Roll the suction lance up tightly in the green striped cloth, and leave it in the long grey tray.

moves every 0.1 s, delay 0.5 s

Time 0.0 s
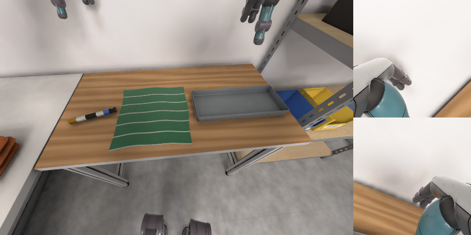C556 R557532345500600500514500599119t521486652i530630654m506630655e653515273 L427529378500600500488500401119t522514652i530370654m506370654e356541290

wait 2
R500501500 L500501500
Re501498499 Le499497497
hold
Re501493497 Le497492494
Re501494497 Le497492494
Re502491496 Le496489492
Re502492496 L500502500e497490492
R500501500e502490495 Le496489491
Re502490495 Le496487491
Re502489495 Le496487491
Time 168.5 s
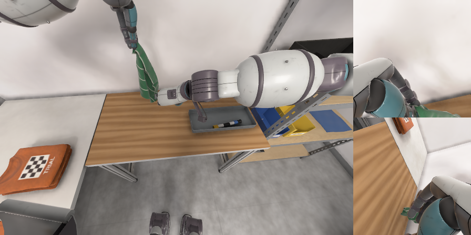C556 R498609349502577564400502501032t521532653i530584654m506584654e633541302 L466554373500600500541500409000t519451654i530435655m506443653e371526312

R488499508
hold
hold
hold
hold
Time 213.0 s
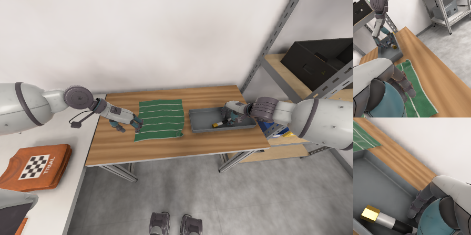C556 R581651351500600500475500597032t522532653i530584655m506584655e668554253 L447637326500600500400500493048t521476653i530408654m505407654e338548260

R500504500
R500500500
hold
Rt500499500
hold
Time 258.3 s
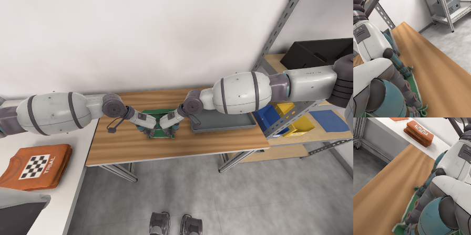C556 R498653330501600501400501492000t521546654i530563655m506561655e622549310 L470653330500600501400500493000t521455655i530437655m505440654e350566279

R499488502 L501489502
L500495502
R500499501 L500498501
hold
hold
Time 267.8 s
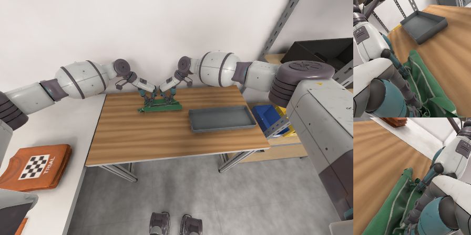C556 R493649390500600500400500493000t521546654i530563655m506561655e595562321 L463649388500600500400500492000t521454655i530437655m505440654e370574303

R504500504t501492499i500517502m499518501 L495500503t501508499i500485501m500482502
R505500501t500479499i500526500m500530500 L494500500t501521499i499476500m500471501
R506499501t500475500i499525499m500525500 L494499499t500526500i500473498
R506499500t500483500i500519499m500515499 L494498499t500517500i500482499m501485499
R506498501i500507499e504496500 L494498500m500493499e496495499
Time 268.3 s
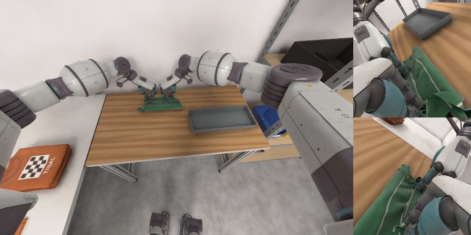C556 R494651396500600499400500493000t521546654i530564655m506561655e591565322 L462650394500600500400500493000t521454655i530436655m505440654e373575306

R506499500e504496500 L494499500t500501500i500499500
R506498501 L494499500
R505499500 L494500499
R504498500 L495499499
R503491500 L497493500
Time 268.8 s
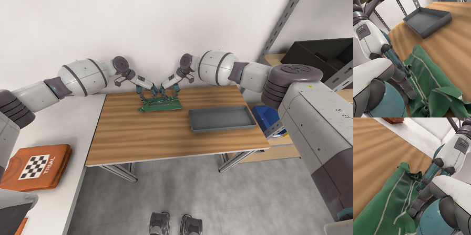C556 R496650397500600500400500493045t521525653i530591655m506590655e592565321 L459650394500600500400500492045t521476653i530409655m506411655e373575305

R501483500500501500500t500501500 L499486499
R496475496500508500500i500499500m500499500 L498476495
R493474491500517501500e522472497 L495472488
R489480486500524501500t500501500e524464497 L490477477
R488491484501527501500e516456500 L486487468
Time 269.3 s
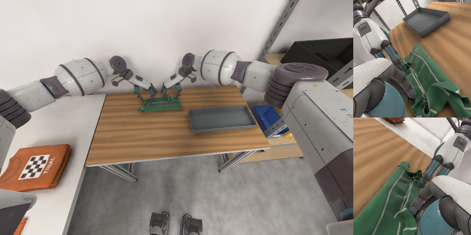C556 R499650397500600500400500493049t521523653i530592655m506592655e594563321 L456649394500600500400500492048t521477653i530408655m505407654e371573304

R487500484500526501500e505456502 L485496466
R489498489500522501500 L487497473
R490499490500519501500 L489499477
R492502489500517501500 L491501477
R493500490501516501500e479455505 L492497479
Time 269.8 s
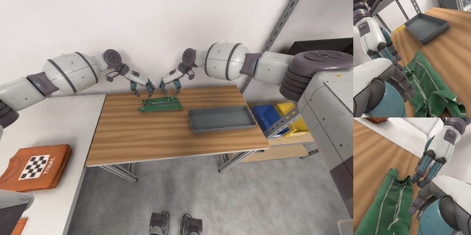C556 R497639395500600500401500513047t521524653i530592655m506591654e601553320 L454639390500600500400500492048t521477653i530408655m505407654e365568300

R493499490500515500500e484470503 L491497480
R492500490499515500500e496494501 L491499481
R493500492500515500500e508516499 L492498482
R493501491500518500500e517535497 L492498478
R490500488501525500500e515543497 L488497469
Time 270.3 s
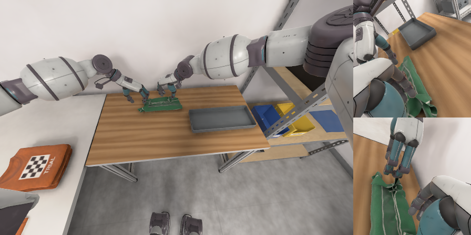C556 R492640388499600500413499550046t522525653i530591655m506591654e599531322 L448638375500600500400500492048t521477653i530408655m505407654e356565289

R487500484501531500500e504541499 L482497460
R484498482501534501500e491531503 L480496456
R483500482501534501500e481524506 L480496456
R485510483501531500500e473524508 L481498456
R488516487501525499500 L482496459
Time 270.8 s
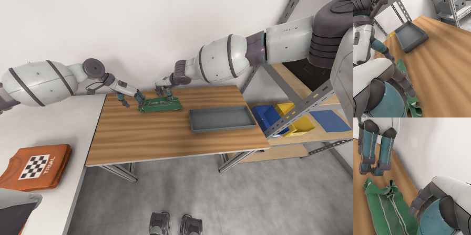C556 R488639384499600501430499572046t522525653i530591655m506591654e599529322 L444636365500600500400500492048t521477653i530408655m505407654e350561281

R494524493500514499500 L483497462
R498527496500506499500 L487498468
R501524499e493514500 L491498477
R500518499500500499500 L494499486
L497500494
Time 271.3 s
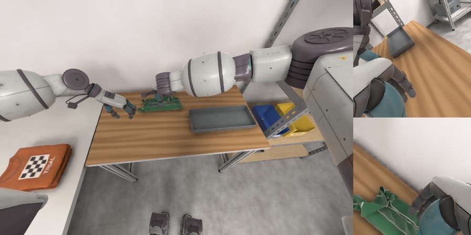C556 R481640376498600502478497598046t522525653i530591655m506591654e595545324 L435634344500600501400500492048t521477653i530408655m505407654e340551263

hold
hold
hold
hold
hold
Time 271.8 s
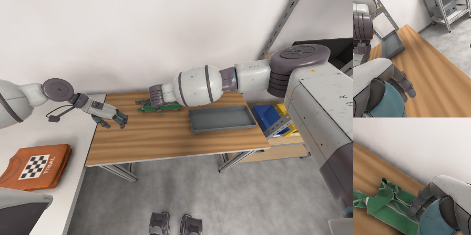C556 R479651374499600503492497600046t522525653i530591655m506591654e588554325 L428633330500600500400500492048t521477653i530408655m505407654e335542250

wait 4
R500503501
R500506502
R500508501
R500508501
hold
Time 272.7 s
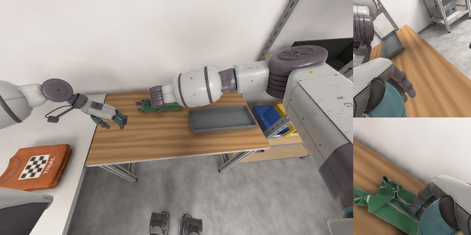C556 R480652374500600503491497600046t522525653i530591655m506591654e588554324 L428633329500600500400500492048t521477653i530408655m505407654e335542250

hold
hold
R501507501t501502500i500497500m500497500
R501506501t501504500i500495500m500495500
Ri500495500m500495500
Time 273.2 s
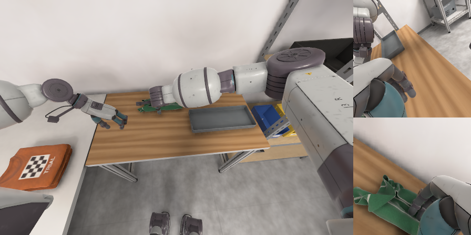C556 R479653375499600502491498600047t521524653i530591655m506591654e588556325 L428633329500600500400500492048t521477653i530408655m505407654e335542250

R500506502i500495500m500495500
R500506503t500505500i500495500m500495500
Ri500495500m500495500
R501506503i500495500m500495500
R501506503t501507500i500495500m500495500
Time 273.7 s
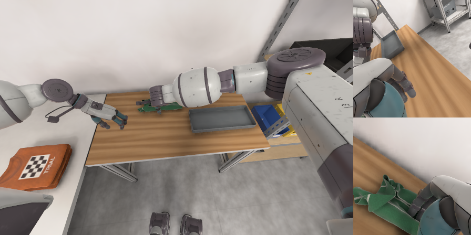C556 R479653374499600501491498600043t521525653i530588655m506587654e588556325 L428633329500600500400500492048t521477653i530408655m505407654e335542250

R501506504i500495500m500495500
Rt501508500i500495500m500495500
R501507504t501510500i500494500m500495500
Rt501510499i500494500m500495500
R501507503t501512499i500494500m500494500
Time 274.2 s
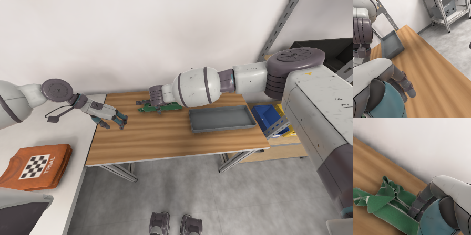C556 R479653375499600501491499600036t521524653i530581655m506580655e588556325 L428633329500600500400500492048t521477653i530408655m505407654e335542250

Rt501513499i500494500m500494500
Ri500494500m500494500
Rt500512499i500493499m500494499
Rt500512499i500492499m500494499
Rt500508499m500493499
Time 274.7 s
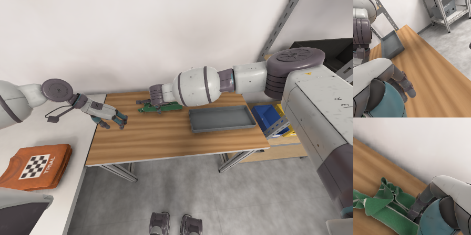C556 R479653376499600501491499600028t521524654i530572655m506573655e588556325 L428633329500600500400500492048t521477653i530408655m505407654e335542250

Rt501512498i500494498m501497499
Rt502524495i499487495m501493497
Rt503535491i499481492m501490495
Rt503540489i498479491m501489495
Ri498480491
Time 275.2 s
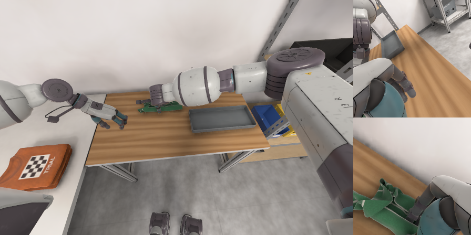C556 R479653376499600502491498600019t521527655i530567656m505567656e588556325 L428633329500600500400500492048t521477653i530408655m505407654e335542250

Rt503541488m501490495
Rt503542488m500489495
hold
Rt505542488i498481492
Rm502488494
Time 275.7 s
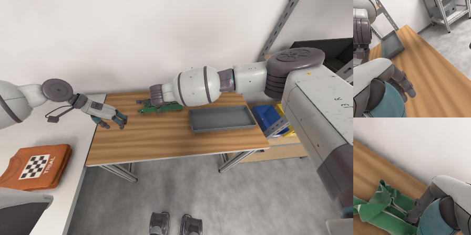C556 R479653377499600502492498600017t521525655i536561654m506564655e588556325 L428633329500600500400500492048t521477653i530408655m505407654e335542250

hold
R502504499t505542488
R502497499
R501490499
R500486499
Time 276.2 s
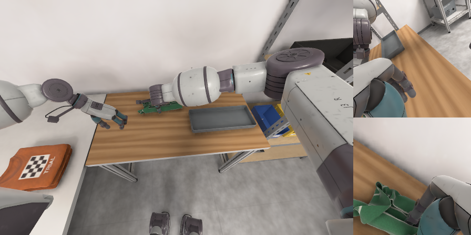C556 R479653376499600502492498600017t519526655i529562655m505565655e588556325 L428633329500600500400500492048t521477653i530408655m505407654e335542250

R500488499
L499500499
hold
hold
hold
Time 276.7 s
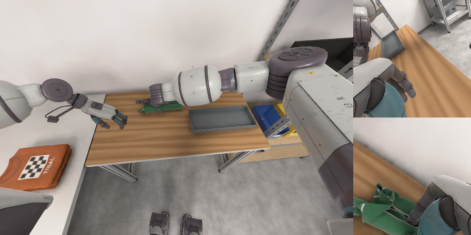C556 R479650375499600503491497600017t519526655i527563655m506564655e588555324 L428633329500600500400500492048t521477653i530408655m505407654e335542249

R500500499
Rt505542488
hold
hold
hold
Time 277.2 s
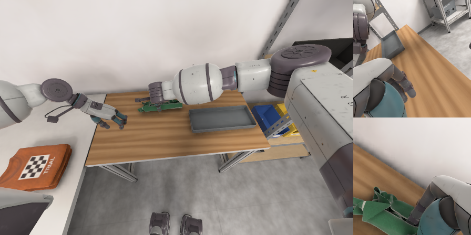C556 R480648375500600503491497600017t519526655i527563655m506564655e589554324 L428633329500600500400500492048t521477653i530408655m505407654e335542249

hold
Ri502479491
hold
R500495496499500500500e500494501
R500489491498500500500e502489501
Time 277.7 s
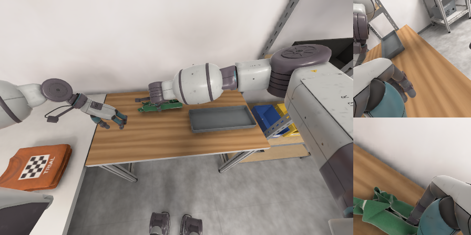C556 R480648376500600503491497600017t519526655i527563655m506565656e589553324 L428633329500600500400500492048t521477653i530408655m505407654e335542250

R501479482497501500500e506484500
R502471473496501500500e509481499
R503465464495501499500e511478499
R503465459494500499500e510478499
R503467456494500499500e510480498
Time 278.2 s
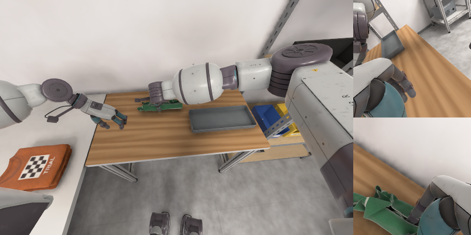C556 R479647374500600502491498600017t520527655i527564655m506565656e589553324 L428633329500600500400500492048t521477653i530408655m505407654e335542249

R503470454494500499500e508481498
R503472452494500499500e507483498
R504473452495500499500e506484498
R504473452495500499500e504484499
R503474452495500499500e502485499
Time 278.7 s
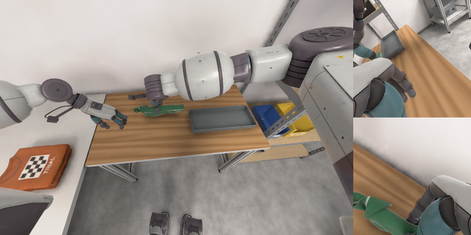C556 R481632358500600495493505600017t520528655i527565655m506565656e594544324 L428633329500600500400500492048t521477653i530408655m505407654e335542250

R503479454495500499500e500488500
R503483457495500499500e499490500
R503498460495500499500e497501502
R502508466e494507502
R501518479497499499500e495513502
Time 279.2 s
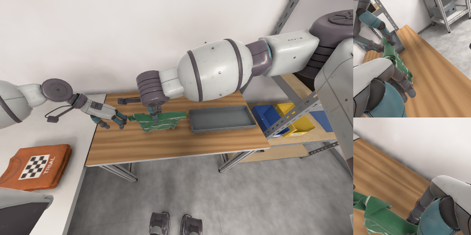C556 R483618334500599487493513599017t520528655i527565655m506565656e598535323 L428633329500600500400500492048t521477653i530408655m505407654e335541250

R500521496e497513501
R499522511499500500500e500513500
R498517521e501510499
R498515527502500500500e502505500
R498514530503500500500e501505500
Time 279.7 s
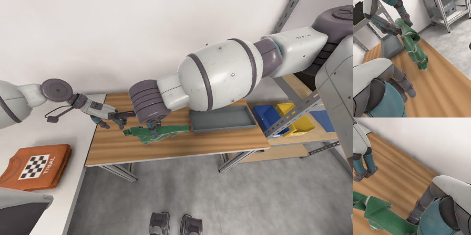C556 R484616314501598482493518598017t520528655i527565655m506565656e597534323 L428633329500600500400500492048t521477653i530408655m505407654e335542250

R498515533504500501500e500508499
R498520535505500501500e499512499
R498528536505500501500e497516500
R497533537506500501500e494518501
R497534538506500501500e494519501
